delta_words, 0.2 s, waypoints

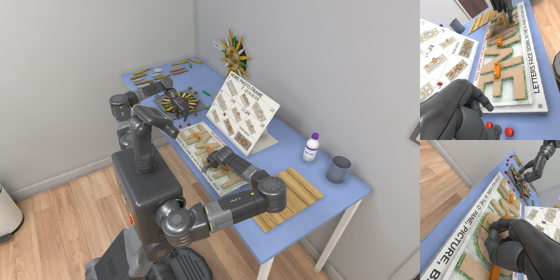R 40 1024 958, 21 97 14, -52 -1 86, 0, tips 33 78 94, 28 110 121, 5 40 64, -10 38 59, -22 38 55. L -167 997 1334, 1 100 -1, -86 1 50, 15, tips 15 -26 124, 15 -68 126, 6 -44 74, -10 -41 66, -22 -39 60. Base. Camera 1068, 0 66 75, 100 0 0

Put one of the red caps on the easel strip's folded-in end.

R right 1 down 2 near 1 tipnear 1t501499500i500498501m500500500r500500500l500500500 L left 11 down 1 away 11 ccw 1 open 1t500500500i500500500m499500500r500500500l500500500 B500500500
